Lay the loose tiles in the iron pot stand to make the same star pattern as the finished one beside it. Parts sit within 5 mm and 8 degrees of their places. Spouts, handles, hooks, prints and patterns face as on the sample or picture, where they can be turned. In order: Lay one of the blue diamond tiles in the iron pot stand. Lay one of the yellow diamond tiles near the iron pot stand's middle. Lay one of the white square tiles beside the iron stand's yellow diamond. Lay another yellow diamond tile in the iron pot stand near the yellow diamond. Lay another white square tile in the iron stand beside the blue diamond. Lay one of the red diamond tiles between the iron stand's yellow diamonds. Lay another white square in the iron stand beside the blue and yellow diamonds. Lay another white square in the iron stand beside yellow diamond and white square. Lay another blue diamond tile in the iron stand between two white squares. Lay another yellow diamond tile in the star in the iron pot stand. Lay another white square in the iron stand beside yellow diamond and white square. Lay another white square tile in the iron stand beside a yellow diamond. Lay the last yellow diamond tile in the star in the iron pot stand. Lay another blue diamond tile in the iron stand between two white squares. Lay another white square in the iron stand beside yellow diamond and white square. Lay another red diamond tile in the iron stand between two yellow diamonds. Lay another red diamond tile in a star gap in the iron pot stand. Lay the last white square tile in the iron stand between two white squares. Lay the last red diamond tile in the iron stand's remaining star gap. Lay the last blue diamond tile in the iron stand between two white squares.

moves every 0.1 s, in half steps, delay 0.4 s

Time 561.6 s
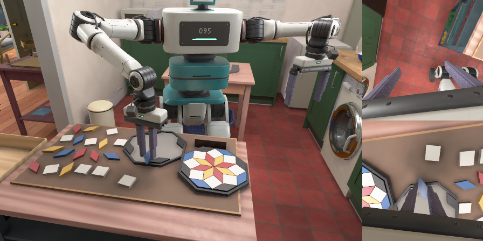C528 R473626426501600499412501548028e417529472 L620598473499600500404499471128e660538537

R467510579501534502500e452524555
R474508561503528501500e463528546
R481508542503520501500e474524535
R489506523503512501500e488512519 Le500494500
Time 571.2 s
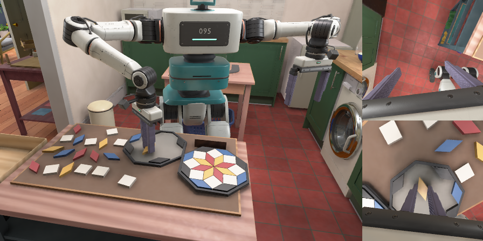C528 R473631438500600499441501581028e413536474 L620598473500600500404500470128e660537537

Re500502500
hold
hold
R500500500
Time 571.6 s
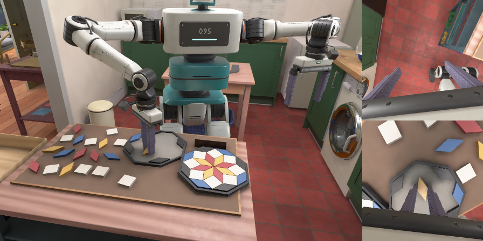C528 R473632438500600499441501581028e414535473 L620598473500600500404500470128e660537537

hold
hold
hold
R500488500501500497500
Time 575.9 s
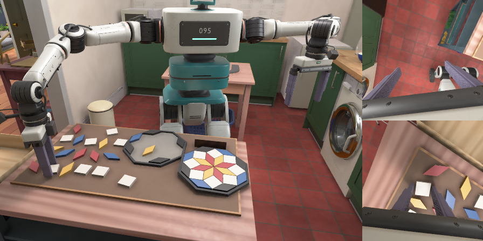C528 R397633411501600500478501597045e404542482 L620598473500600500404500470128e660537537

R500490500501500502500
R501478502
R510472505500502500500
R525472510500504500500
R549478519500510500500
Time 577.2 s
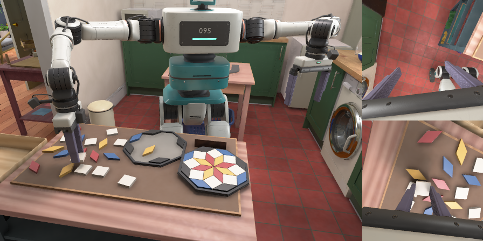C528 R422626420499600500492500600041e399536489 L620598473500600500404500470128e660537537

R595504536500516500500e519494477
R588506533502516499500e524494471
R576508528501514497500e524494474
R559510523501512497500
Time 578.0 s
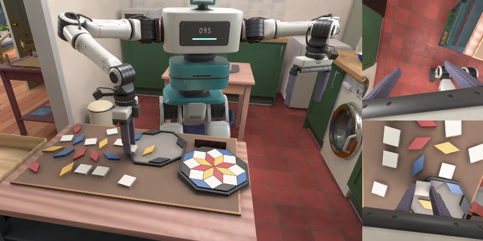C528 R460628435500600500514500599041e407533480 L620598473500600500404500471128e660537537

hold
R500500500
R500500500500502500500
hold
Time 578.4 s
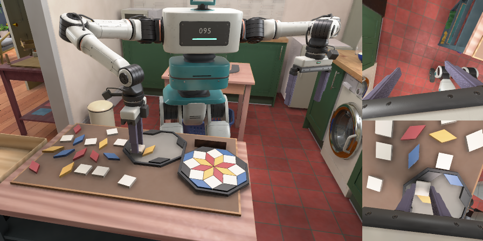C528 R464628436500600500515500599041e408533478 L620598473500600500404500471128e660537537

hold
R497502499
hold
R500504500
R500506500
R500508500
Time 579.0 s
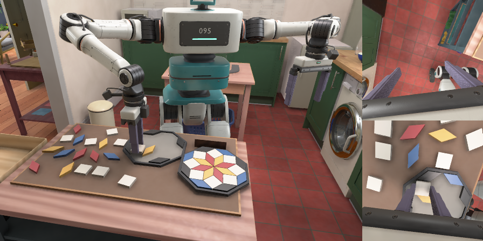C528 R464628436500600500516500599041e408533478 L620598473500600500404500470128e660537537

R500508500
R500508500
R500508500
R500506500
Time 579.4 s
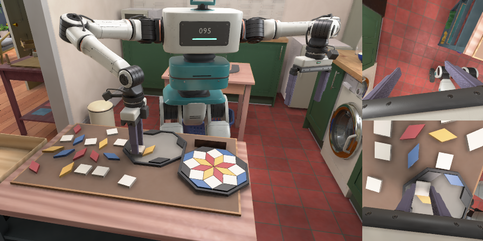C528 R464630436500600500516500599041e408534478 L620598473500600500404500470128e660537537

R500504500500500500510
R500502500500500500506
hold
hold
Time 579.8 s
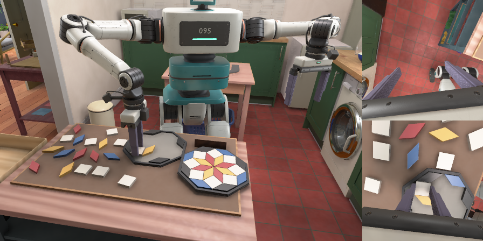C528 R464631436500600500516500599041e409535478 L620598473500600500404500470128e660537537

hold
hold
hold
hold
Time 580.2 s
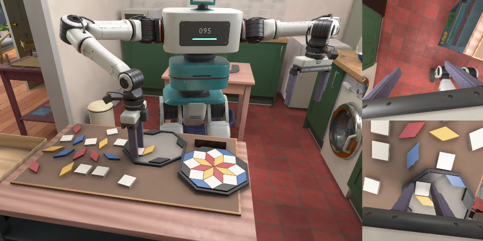C528 R464632436500600500516500599047e409535478 L620598473500600500404500470128e660537537

R500490500
R498480501500500500491
R488474500
R471474502500498500500
R443478502500496500500
R418486504500494500500
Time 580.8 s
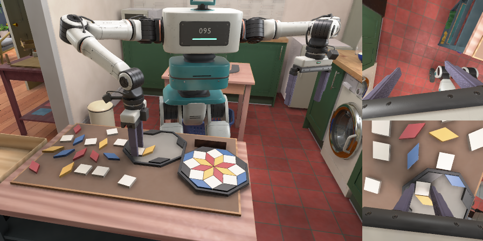C528 R463630436500600500516500599047e408534478 L620598473500600500404500470128e660537537

R400494505500494500500
R390500504500494500500e457512564
R388502505501494502500e466508559
R390500504501494502500
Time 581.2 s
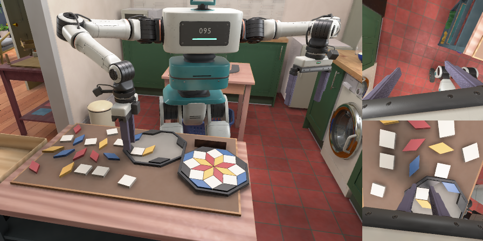C528 R452625437500600500513500599038e401534487 L620598473499600500404499471128e660537537

R390500504501494502500
R388500505500494500500
R390504504498494501500
R390508504499494503500
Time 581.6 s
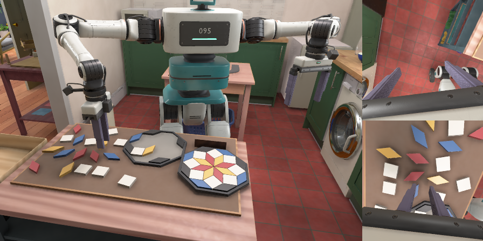C528 R428625438501600500509500600038e392537501 L620598473499600500404499470128e660537537

R397510504501494502500
R411512503501494502500
R431512502499494503500
R452512502
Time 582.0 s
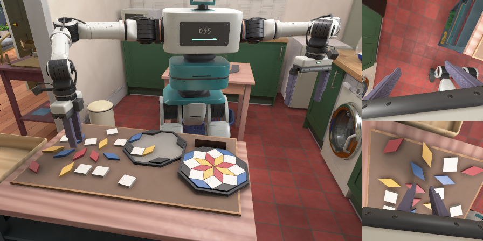C528 R403626439501600500504500600038e388541511 L620598473499600500404499470128e660537537

R472508501
R486504499
hold
R500500500500498500500
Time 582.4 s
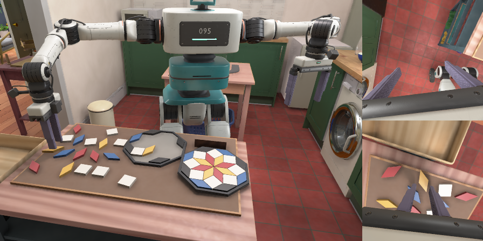C528 R387628440500600500501500600038e388542512 L620598473500600500404499470128e660537537

hold
hold
R500510500
R500520500
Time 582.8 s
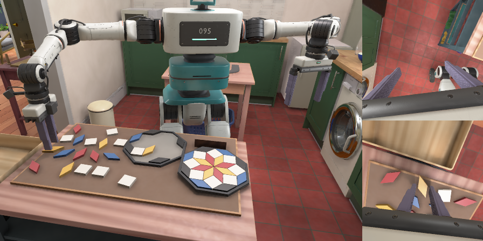C528 R386629440500600500500500600038e388542512 L620598473500600500404500470128e660537537

R500522500
R500518500
R502510499
hold
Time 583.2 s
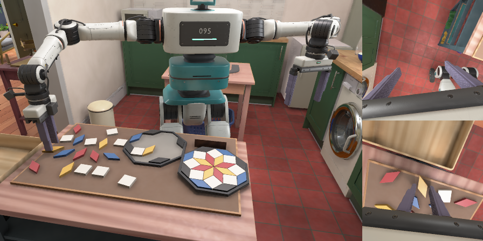C528 R386631440500600500500500600038e388542512 L620598473500600500404500470128e660537537

R500500500
R500500500500500500485
hold
hold
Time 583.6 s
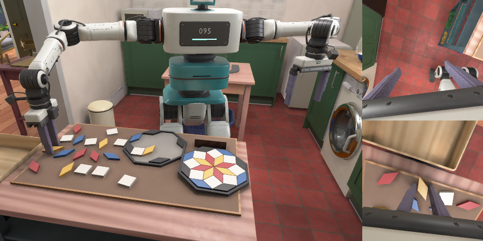C528 R386633439500600500500500600038e388542511 L620598473500600500404500470128e660537537

hold
hold
hold
hold
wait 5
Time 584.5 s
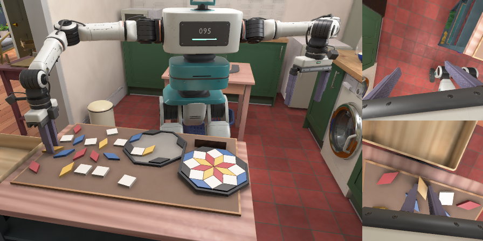C528 R386633439500600500500500600028e388542511 L620598473500600500404500470128e660537537

R500490500
R501478502
R511472503500506500500
R527472502500512500500
R554478507500520500500
R577484511500528500500
R593492513500530500500
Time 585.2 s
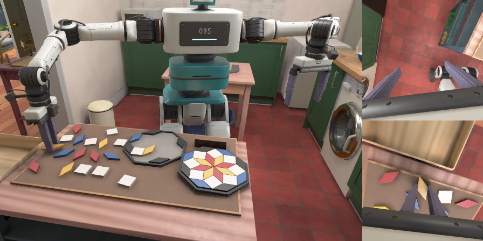C528 R387630440500600500502500600028e388542512 L620598473500600500404500470128e660537537

R601498515502530499500
R605500518502532499500
R604500516501532497500
R604502516501532497500e512488469
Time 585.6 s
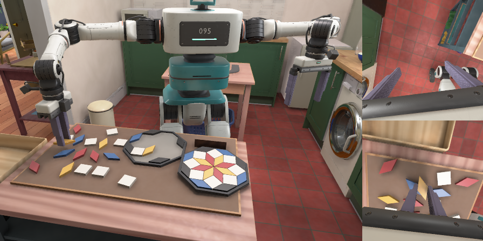C528 R402626442499600499520501598028e387542514 L620598473500600500404500470128e660537537

R605500515499532498500e516484457
R605500515500532500500e519486451
R604500516502532499500e523486446
R604502516501532497500e528486443
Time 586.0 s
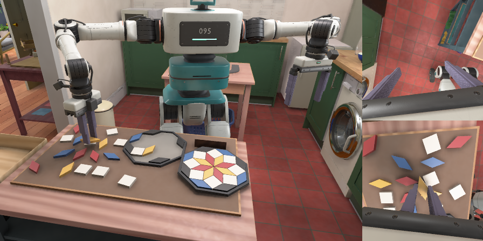C528 R425626445500600500543500590028e389541509 L620598473500600500404500470128e660537537

R603504514499532498500
R596506514499532498500
R586508513501530497500
R565510510501524497500
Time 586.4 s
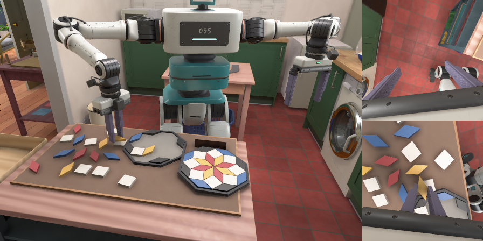C528 R448626449500600500563500578028e394537496 L620598473500600500404500471128e660537537

R545508508500520500500
R528504504500512500500
R513502502
R504502500499502498500
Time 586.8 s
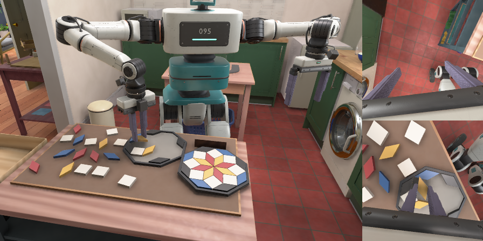C528 R466628452500600500578500563028e403536484 L620598473500600500404500470128e660537537

hold
R500500500500500500500
hold
hold
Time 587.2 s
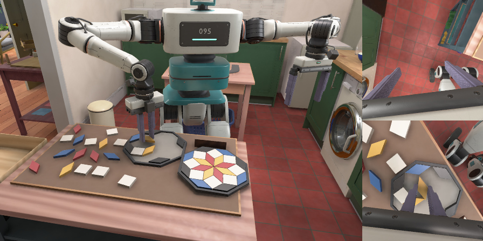C528 R470629452500600500581500558028e405537481 L620598473500600500404500471128e660537537

R497502499
hold
R499506498
R500508500
R500508500
R500506500
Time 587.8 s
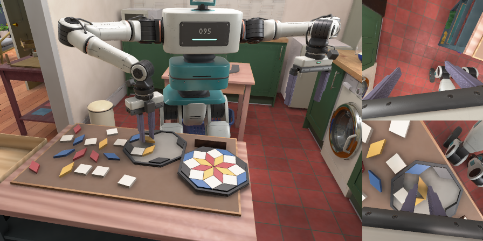C528 R470629452500600500582500558028e405537481 L620598473500600500404500470128e660537537

R500508500
R500508500
R500506500
R500504500500498500510
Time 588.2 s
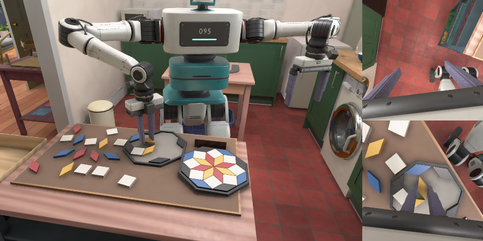C528 R470631452500600500582500558028e406538481 L620598473500600500404500470128e660537537

R500502500500498500506
R500500500500500500500
hold
hold
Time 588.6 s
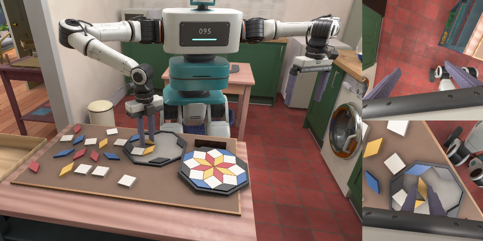C528 R470632452500600500581500558028e406538480 L620598473500600500404500470128e660537537

hold
hold
hold
hold
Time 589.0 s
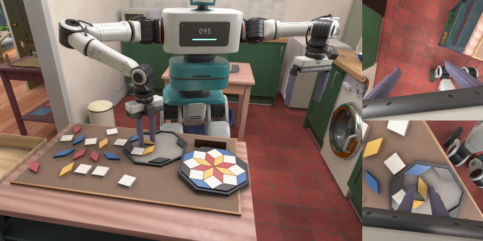C528 R470632452500600500581500558034e406538480 L620598473500600500404500470128e660537537

R500488500e500488500
R498478501500500500517 Le500498500
R491472505500502500500
R479472511500506500500
R460476520500510500500
R441486529501512502500
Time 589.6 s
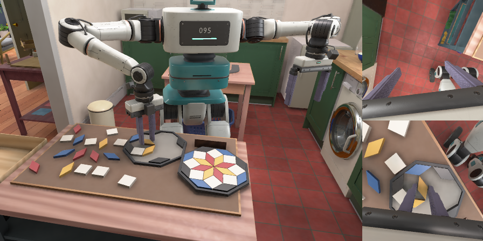C528 R470630452500600500581500558034e405537481 L620598473500600500404500471128e660536537

R428494535501512502500
R421500539500514500500
R420504542500514500500
R421506539501514502500
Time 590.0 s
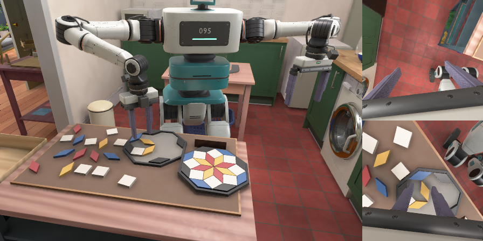C528 R462625456500600500585500553051e398537491 L620598473499600500404499470128e660537537

R429510537501512502500
R437514532500512500500
R450514526501512502500
R464512518501508502500
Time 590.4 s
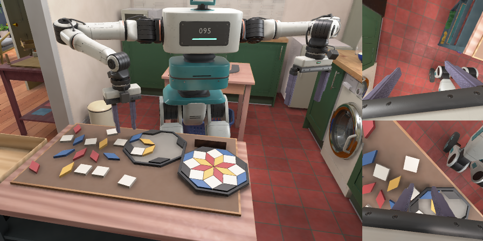C528 R444625465500600500590500544051e388542512 L620598473499600500404499470128e660537537

R480508510501504502500
R489504505
hold
hold
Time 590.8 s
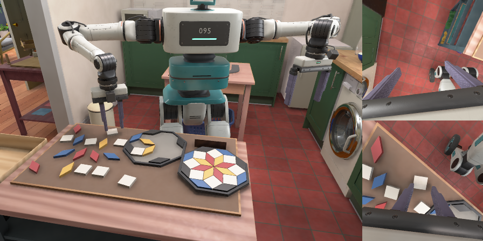C528 R433628471500600500593500537051e385545527 L620598473499600500404499470128e660537537

hold
R500510500
R500518500
R500518500
R500514500
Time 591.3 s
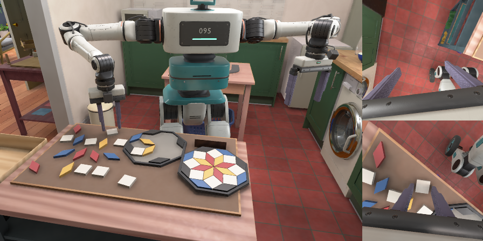C528 R432629471500600500593500536051e385546528 L620598473500600500404500470128e660537537

R500508500
hold
hold
R500500500500502500485
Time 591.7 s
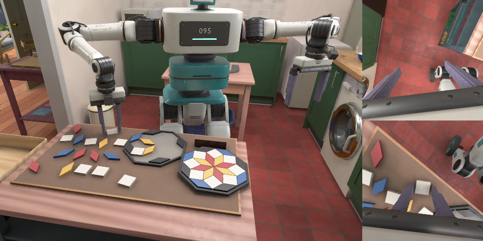C528 R432632471499600500593500536051e385545527 L620598473500600500404500471128e660537537

hold
hold
hold
hold
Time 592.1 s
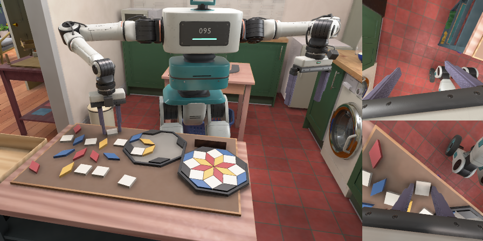C528 R432633471499600500594500535051e385545527 L620598473500600500404500471128e660537537

hold
hold
hold
R500488500499500498500
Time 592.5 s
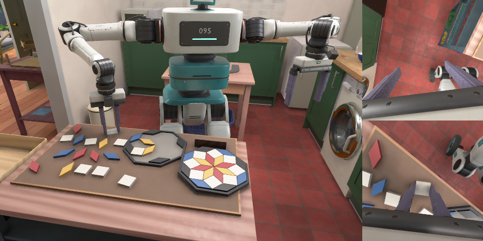C528 R432633471499600500594500535041e385545527 L620598473500600500404500470128e660537537

R502478499
R509472492500496500500
R521472485500492500500
R541478470500488500500
R558486457500486500500
R571496447500484500500e527468392 Le498500501
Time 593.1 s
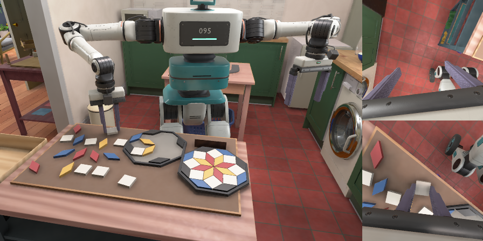C528 R432630471500600500594500535041e385545527 L620598473500600500404500470128e660537537

R574504445500484500500
R570504445499484498500
R563508454499484498500
R548508463499486498500
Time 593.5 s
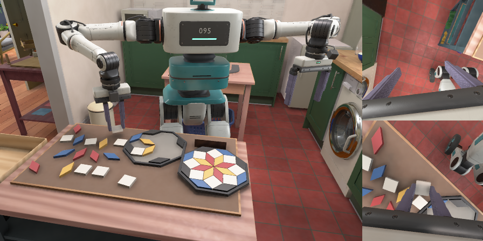C528 R442626463500600500590500544041e389541509 L620598473500600500404500470128e660537537

R534508475499490498500
R521506485499494498500
R510502494
R503500498
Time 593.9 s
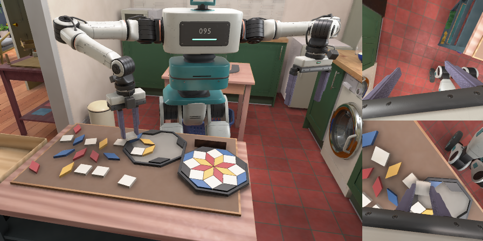C528 R457627453500600500584500555041e398537491 L620598473500600500404500471128e660537537

hold
hold
R499502498
hold
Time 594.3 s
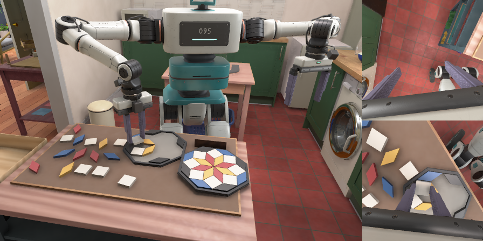C528 R461628450500600500582500558041e400537488 L620598473500600500404500471128e660537537

R498504501
R498506501
R500506500
R502504499
R500504500
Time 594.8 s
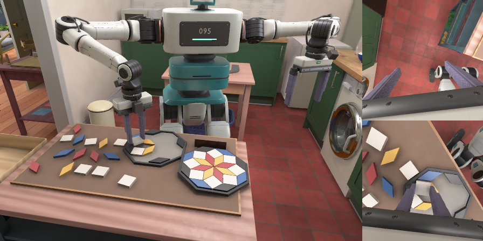C528 R460628449501600500582500558041e400537488 L620598473500600500404500470128e660537537

R500506500
hold
R500504500500500500510
R500502500500500500506
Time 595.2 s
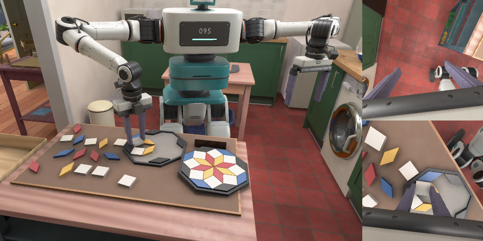C528 R461630450501600500582500558041e400537487 L620598473500600500404500470128e660537537

hold
hold
hold
hold
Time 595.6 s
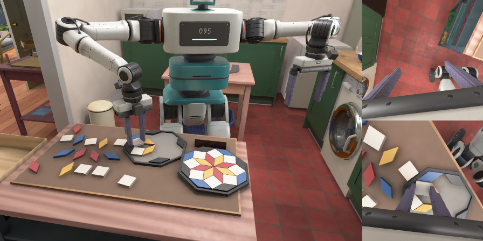C528 R461631450501600500582500558045e400538487 L620598473500600500404500470128e660537537

hold
hold
R500492500
R497482499501498502491
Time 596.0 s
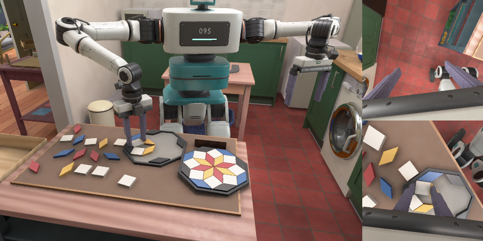C528 R461631449501600500582500558047e400537487 L620598473500600500404500470128e660537537

R488476496
R474478488500496500500
R450484479500490500500
R428488467500488500500e477500535
R412494460500488500500e480498533
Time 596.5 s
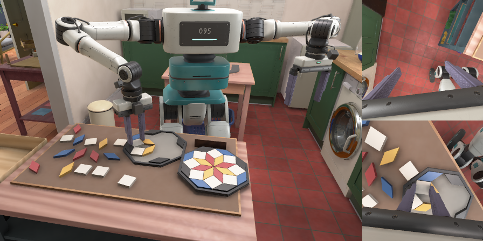C528 R460628449500600500581500559038e400537488 L620598473500600500404500470128e660537537

R407500459500486500500
R403500456500486500500
R403500456499486503500
R403500456499486503500
